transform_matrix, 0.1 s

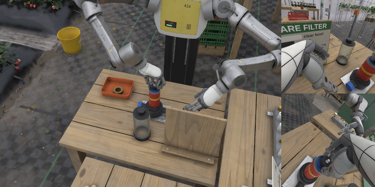R 550 -27 212, 0 0 -100, -9 100 0, 29, tips 15 27 134, 27 73 135, 6 72 135, -11 47 60. L 603 170 202, -16 -62 -77, -97 25 0, 85, tips 10 0 134, 25 -101 136, 7 -101 135, -11 -44 71. Base. Camera 1484 216 1186, -65 -22 -73, -30 95 -2
right matrix: -0.996 -0.094 -0.004 0.550 -0.094 0.996 0.004 -0.027 0.004 0.004 -1.000 0.212; gripper: 0.029; thumb: 0.015 0.027 0.134; index: 0.027 0.073 0.135; middle: 0.006 0.072 0.135; ring: -0.011 0.047 0.060
left matrix: -0.195 -0.967 -0.164 0.603 -0.740 0.255 -0.623 0.170 0.644 -0.001 -0.765 0.202; gripper: 0.085; thumb: 0.010 0.000 0.134; index: 0.025 -0.101 0.136; middle: 0.007 -0.101 0.135; ring: -0.011 -0.044 0.071
base: 0.000 0.000 0.000

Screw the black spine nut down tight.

right matrix: -0.973 -0.232 -0.005 0.550 -0.232 0.973 0.002 -0.026 0.005 0.003 -1.000 0.211; gripper: 0.045; thumb: 0.014 0.018 0.133; index: 0.026 0.082 0.135; middle: 0.006 0.083 0.135; ring: -0.011 0.044 0.066
left matrix: -0.195 -0.967 -0.163 0.603 -0.740 0.255 -0.623 0.170 0.644 -0.001 -0.765 0.202; index: 0.025 -0.102 0.136; middle: 0.007 -0.102 0.135
